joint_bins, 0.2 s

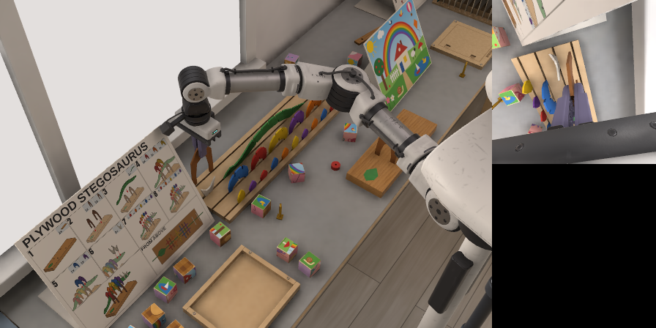R joints 6 100 -86 70 98 -97 -38, 774 312 142, 0 0 -100, 97 23 0, 4. Torso joints 528. Base. Camera -103 800 1232, 53 -38 -75, -59 -81 -1

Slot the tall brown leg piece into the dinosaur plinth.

152 138 134 154 140 124 154 0 128 128 128 128
